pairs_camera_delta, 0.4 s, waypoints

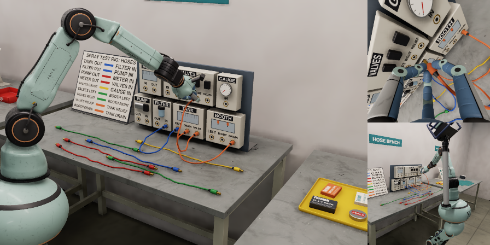R 40 -107 1673, 41 35 84, -29 92 -24, 10, tips 0 -13 146, 18 5 147, -8 1 143. Base. Camera 748, 1 -94 -35

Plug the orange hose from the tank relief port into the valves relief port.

position x=+30 y=+12 z=+48 rotation rx=+2.1 ry=+2.2 rz=+2.0 grip=-10 thumb thumb_x=+0 thumb_y=+0 thumb_z=+0 index index_x=-16 index_y=-3 index_z=-7 middle middle_x=+16 middle_y=-2 middle_z=-9 | base forward=+0 left=+0 turn_left=+0.0
